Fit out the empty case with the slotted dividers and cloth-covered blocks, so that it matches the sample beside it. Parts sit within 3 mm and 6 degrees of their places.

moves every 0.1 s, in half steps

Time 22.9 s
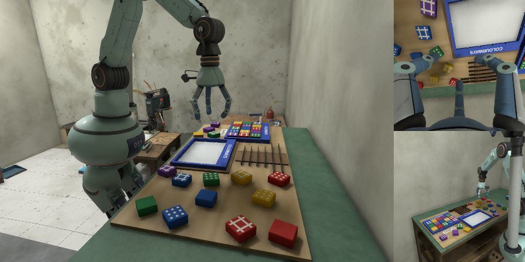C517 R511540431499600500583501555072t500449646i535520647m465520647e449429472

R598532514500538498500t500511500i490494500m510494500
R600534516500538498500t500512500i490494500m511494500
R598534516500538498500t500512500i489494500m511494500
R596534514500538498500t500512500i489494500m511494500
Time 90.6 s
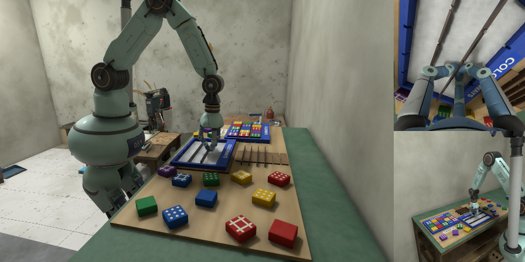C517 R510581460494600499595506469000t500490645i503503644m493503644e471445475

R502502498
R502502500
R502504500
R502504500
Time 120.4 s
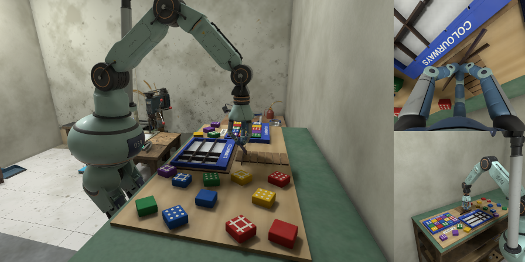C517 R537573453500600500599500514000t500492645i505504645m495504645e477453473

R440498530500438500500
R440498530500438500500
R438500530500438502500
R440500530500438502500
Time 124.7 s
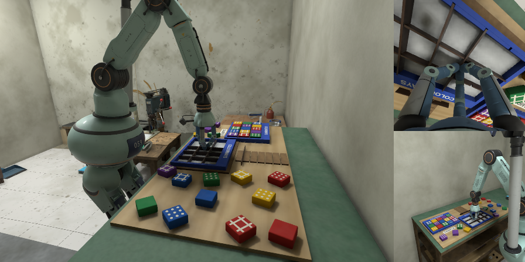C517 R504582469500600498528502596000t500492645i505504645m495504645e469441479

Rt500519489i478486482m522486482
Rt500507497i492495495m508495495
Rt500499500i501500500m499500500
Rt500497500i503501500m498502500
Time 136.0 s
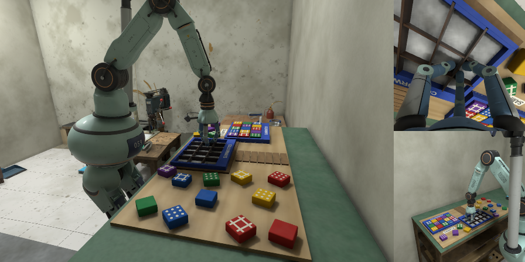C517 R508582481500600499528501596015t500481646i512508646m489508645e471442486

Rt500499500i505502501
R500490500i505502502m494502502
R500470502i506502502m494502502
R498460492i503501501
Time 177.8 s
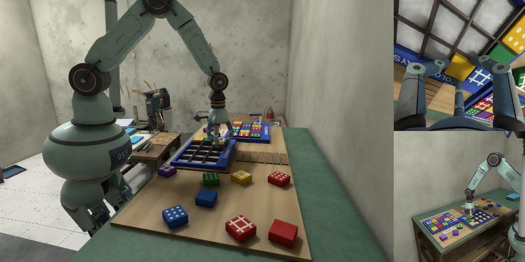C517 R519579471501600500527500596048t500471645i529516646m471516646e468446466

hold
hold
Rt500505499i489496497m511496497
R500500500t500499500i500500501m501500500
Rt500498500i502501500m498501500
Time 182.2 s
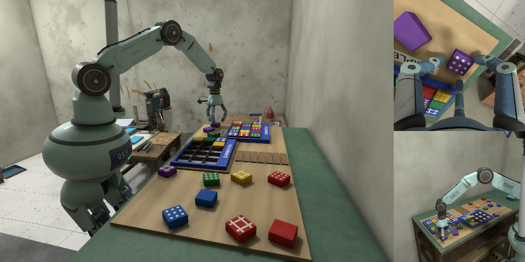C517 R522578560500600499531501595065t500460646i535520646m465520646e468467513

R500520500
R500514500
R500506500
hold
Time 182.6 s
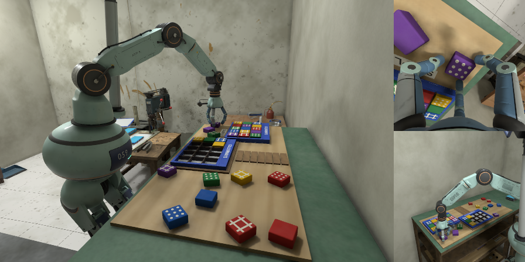C517 R522581560500600499531501595065t500460646i535520646m465520646e469469514

hold
Rt500506500i495497500m505497500
Rt500512500i490494500m510494500
Ri490494500m510494500
Rt500503499i495497499m505497499
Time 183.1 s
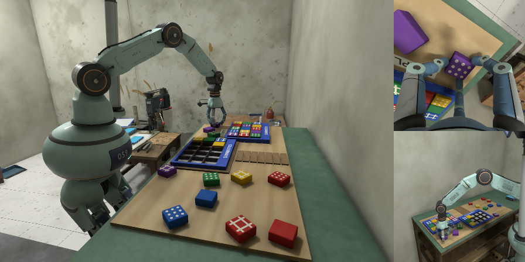C517 R522581560500600499531500595051t500469647i530517647m470517647e469469514

Rt500505498i489494496m511494496
Rt500512495i481490492m519490492
Rt500514495i480490492m520490492
Rt500513495i480491492
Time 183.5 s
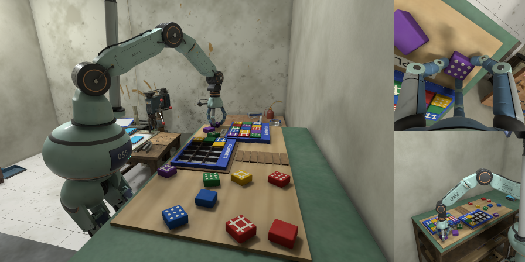C517 R522581560500600499531501595048t500470646i529515646m471515646e469469514

hold
hold
Rm520491492
R500492500t500511496
R500482500
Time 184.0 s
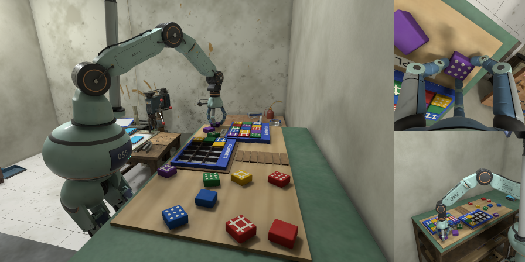C517 R522581560500600499531501595048t500470645i529515646m471515646e469468513

R500460498
R500444492
R492448466
R486462438
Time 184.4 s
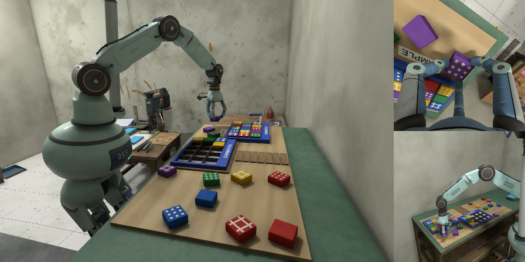C517 R522571557500600500531500595048t500470645i529515646m471515646e466461510

R482478416
R480490402500498500500
R480498398
R480500398
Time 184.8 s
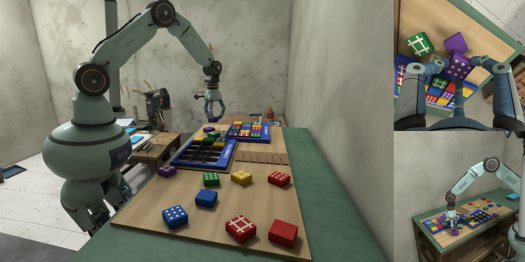C517 R518568536501600500530500595048t500470645i529515646m471515646e464449498

R478500396
R478500396500498502500
R478498396
R478498398498498500500
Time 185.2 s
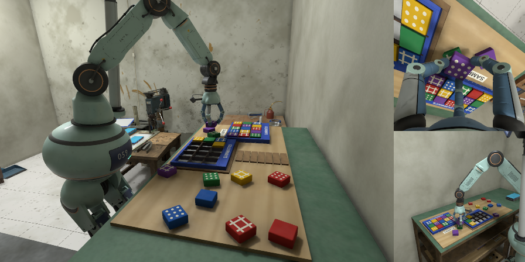C517 R514568513500600501529499596048t500470645i529515646m471515646e461442486

R478500398
R478500396
R478500398i480492492m520492492
R478502400500498500500
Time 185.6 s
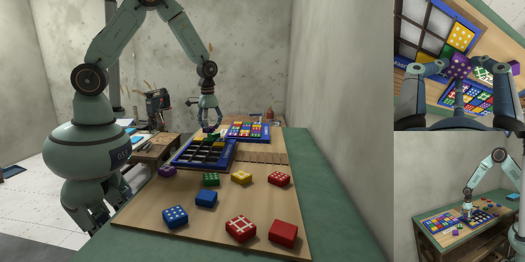C517 R510568493501600500529500596048t500470645i529515646m471515646e458437475

R482510410
R486520424
R492530456
R496534484
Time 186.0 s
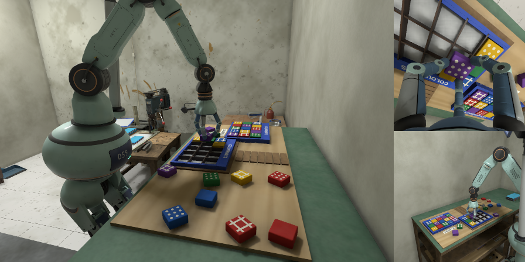C517 R506572475501600501528499596048t500470645i529515646m471515646e459437468

R498524498
R500508500
R500502500
hold
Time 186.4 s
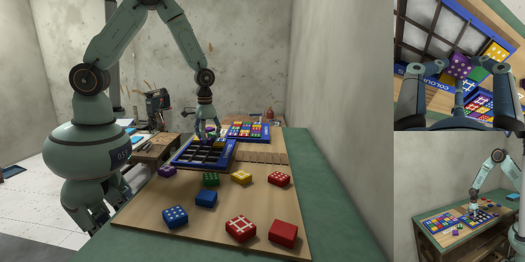C517 R506575474501600500528500596048t500470645i529515646m471515646e461439468

hold
hold
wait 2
R502504500m521493492
R502508502
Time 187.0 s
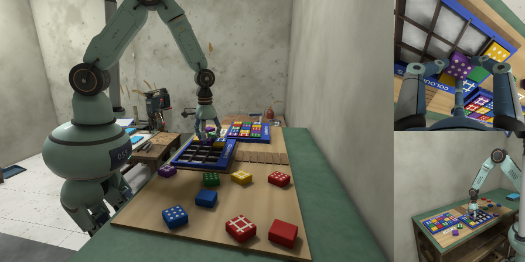C517 R506576474501600500528500596048t500470645i529516646m471516646e461439468

R500508502
R500506500
R500506498
R500506500i479493492
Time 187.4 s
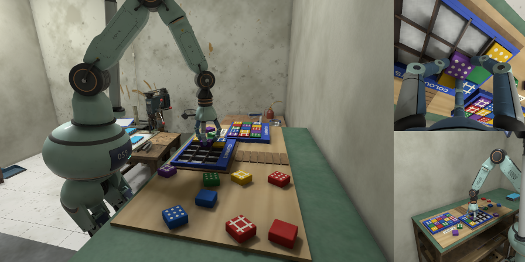C517 R506578475501600500528500596048t500470645i530516646m472516646e462440468

hold
R500502500
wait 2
Rt500505499i489496497m510496497
Rt500499500i499500500m501500500
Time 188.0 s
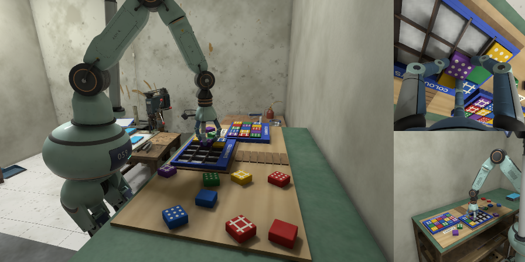C517 R506578475501600500528500596048t500470645i530516646m472516646e462440468

R500500500t500498500i502501500m498501500
Rt500496500i503502500m497502500
Rt500493500i504504500m495503500
Rt500493501i504504500m494504501
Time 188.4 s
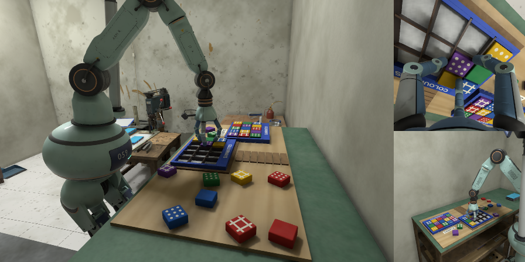C517 R506578475501600500528500596058t500464646i534519646m468518646e462440468

Rt500494501i502502500m494504501
Rm494504501
R500498500
R500494500m496503501
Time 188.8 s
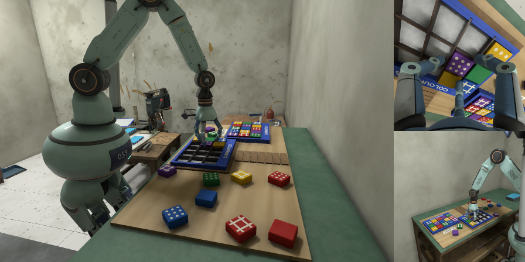C517 R506577475501600500528500596066t500460646i535520646m463521646e462440468

R502484498498502500500m500500501
R506474494498504500500m502499500
R516472476500506500500m503498499
R532480448502512500500
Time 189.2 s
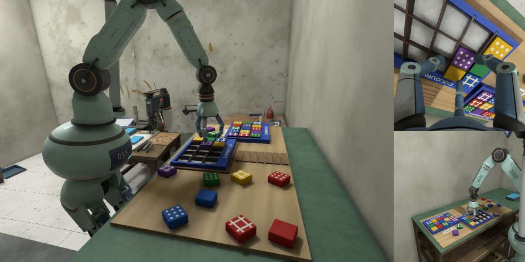C517 R509572471501600499532500595066t500460647i535520646m464521646e460438467

R546490428500516500500
R554496418500518500500
R556500414500518500500
R556502412500518500500
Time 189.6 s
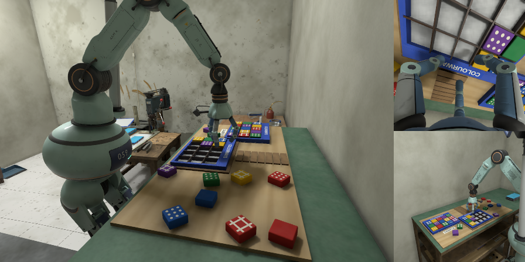C517 R519571455501600500543500590065t500460647i535520646m464521646e464442458

R556500414498518500500
R558500414498518500500
R556500414500518500500
R556500416500518498500
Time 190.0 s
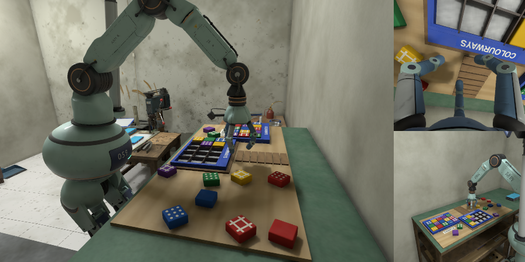C517 R533571434500600500556500583065t500460647i535520646m464521646e469450450

R556500414498518498500
R556502412498518500500
R556502414500518500500
R556500416500518498500
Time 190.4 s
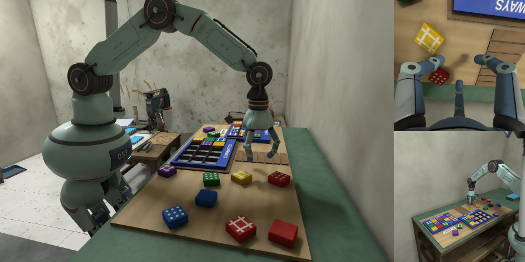C517 R546571415500600500567500574065t500460647i535520646m464521646e475462440

R554502416498518498500
R552506420498518500500
R542514434500514500500
R528524460500510498500
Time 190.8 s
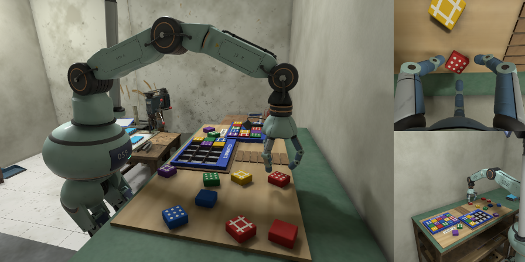C517 R556573400499600501575500566065t500460647i535520646m464521646e480479432

R514522482
R504512496
hold
hold
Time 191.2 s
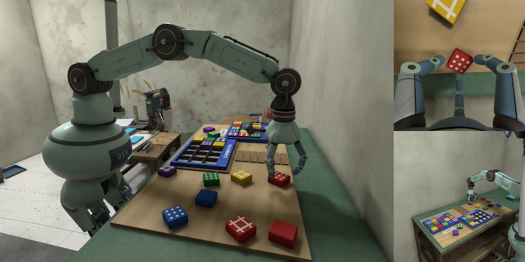C517 R557576399500600500576500565065t500460647i535520646m464521646e481484431

hold
hold
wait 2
R500506498
R500512498
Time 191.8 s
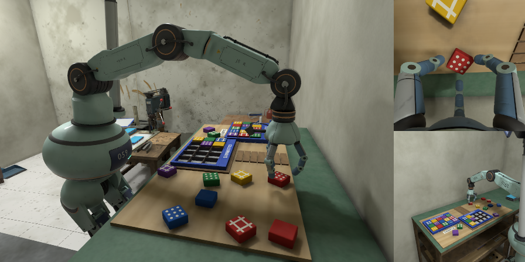C517 R557576399500600500576500565065t500460647i535520646m464521646e481484431

R500520500500502500500
R500522500
R500520500
R500512500
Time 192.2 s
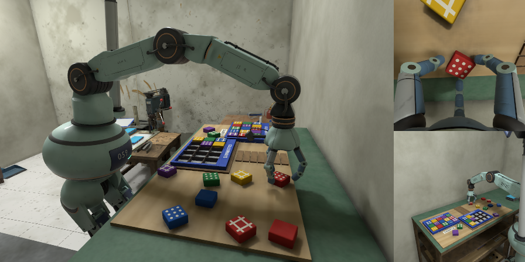C517 R557581399500600500576500565065t500460647i535520646m464521646e482487430

R500506500
hold
R500502500
hold
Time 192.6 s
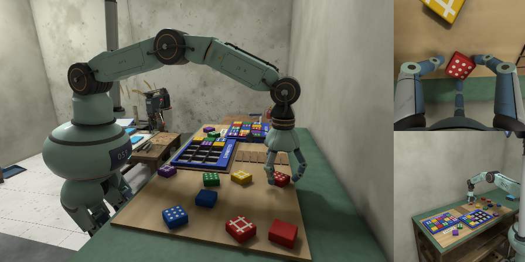C517 R557581399500600500576500565065t500460647i535520646m464521646e482487430

hold
hold
Rt500512500i490495500m510494500
R500500502
Rt500507500i490495500m510494500
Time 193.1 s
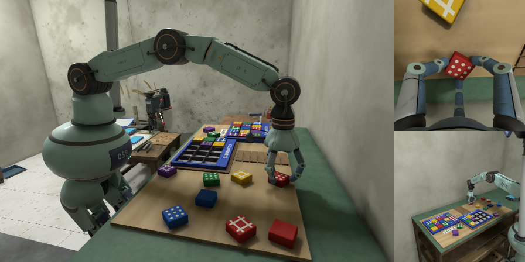C517 R557581399500600500576500565051t500469647i530517647m470517647e482487430

Ri499500500m501500500
Rt500506498i491496497m509496497
Rt500513495i483491493m517492493
Rt500517494i478488491m522489491
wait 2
Rt500514495
Ri478489491
hold
R500494500
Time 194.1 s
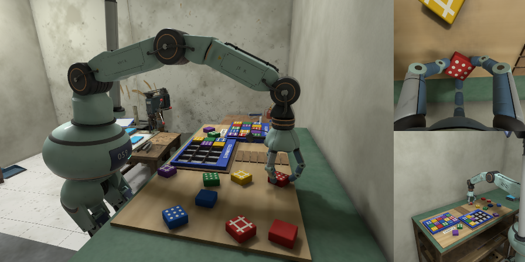C517 R557581399500600500576500565047t500472646i529516646m471516646e482487431

R500488500
R500472500500498500500
R498452502500496500500
R490444516500494500500
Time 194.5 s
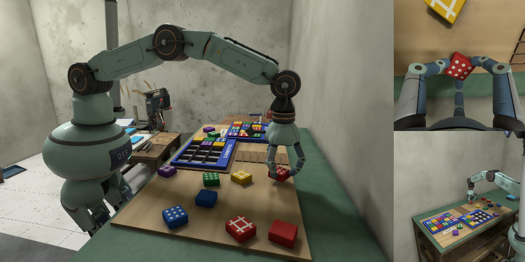C517 R557575399500600500575500566047t500472646i529516646m471516646e481483431

R474452538500488500500
R460468560500482500500
R450486574500480500500
R444496584500478502500
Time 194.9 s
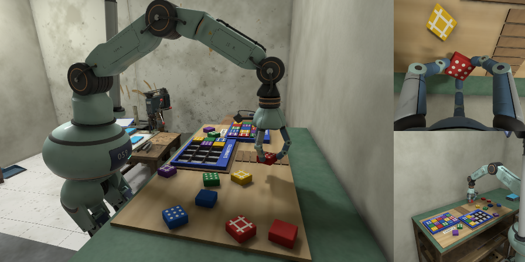C517 R550568409501600500569500573047t500472646i529516646m471516646e476465438

R442498584500478502500i478490491m522490492
R440500586500478500500
R442500586500478500500
R442500586502478502500
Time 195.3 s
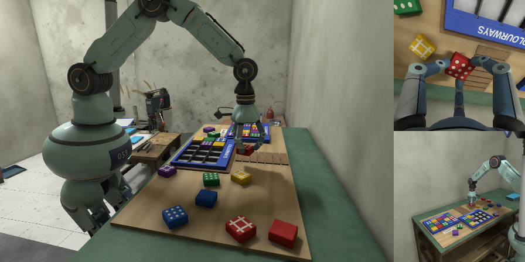C517 R536568429501600499554500584047t500472646i529516646m471516646e470451447

R442498584502478502500
R442500582500478502500
R442500584500476502500
R446506580502478500500
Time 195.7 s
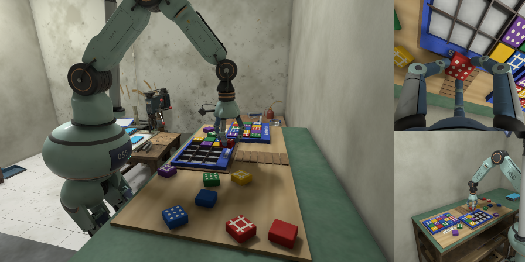C517 R523568448501600499538501592047t500472646i529516646m471516646e464442455

R454516568502482500500
R468526548500486502500
R486534522500492502500
R498530506
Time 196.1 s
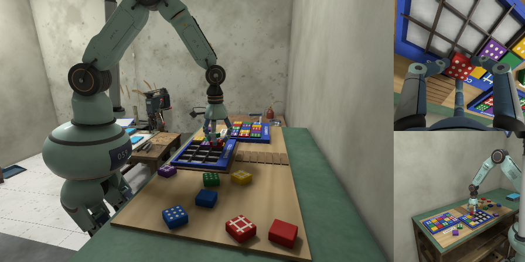C517 R515574458501600499528501596047t500472646i529516646m471516646e463441460

R500516500t500513495i477491491m522491491
hold
R500500500
hold
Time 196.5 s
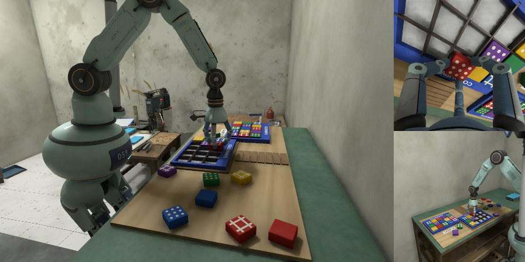C517 R515576458500600500528500596047t500472646i529517646m471516646e465443460

hold
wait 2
R498500498
R498502496
R498506496502500498500
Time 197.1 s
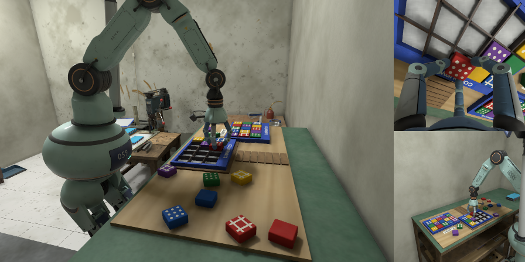C517 R515576458501600500528500596047t500472646i529517646m471516646e465443460

R498508498
R500508500
R500510500
R500510500m523491491
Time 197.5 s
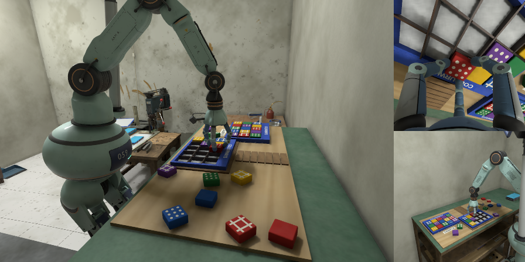C517 R515578458501600500528499596047t500472646i529517646m471516646e465444459

R500510500
R500506500
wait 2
Rt500506498i488495496m512496496
Rt500499500i499500500m501500500
Rt500498500i502501500m498501500
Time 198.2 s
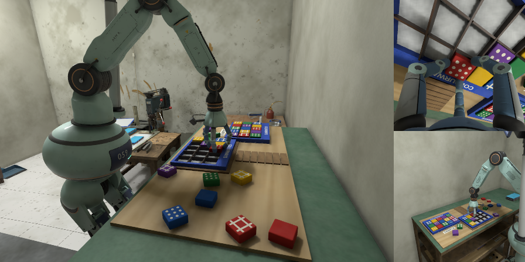C517 R515579458501600500528499596049t500471646i530517646m470517646e466444459

Rt500496500i503502500m497502500
Rt500490500i506504500m494504500
Ri506504500m494504500
Ri503502500m498501500
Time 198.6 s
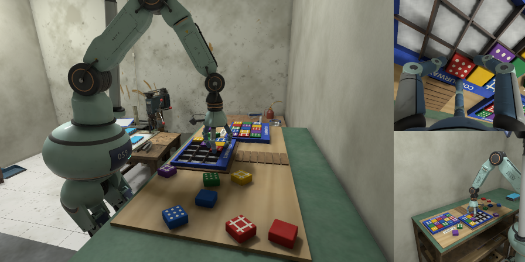C517 R515579458501600500528499596063t500462646i535520647m465520646e466444459

hold
R500496500t500499501i499499500
R500492500
R500482502500502500500
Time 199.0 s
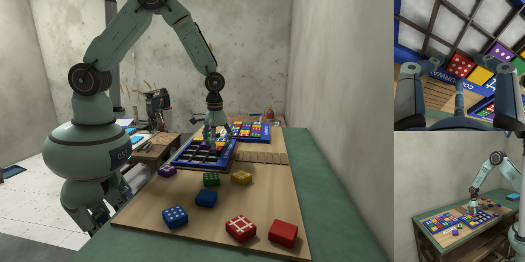C517 R515578458501600500528499596065t500460647i536521647m465520646e466444459

R500470508498506500500
R502466528498512500500
R502474558500522502500
R504486582500528502500
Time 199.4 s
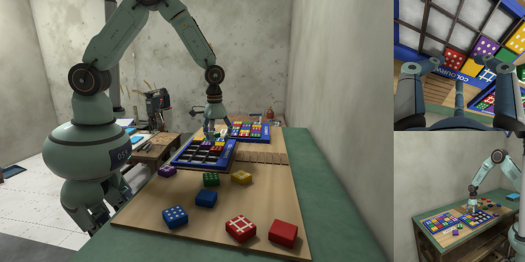C517 R515572464501600500538500593065t500460647i535520647m465520646e462440463

R504494594500530500500
R504498600500534500500
R504500600502534500500
R506502598502534500500
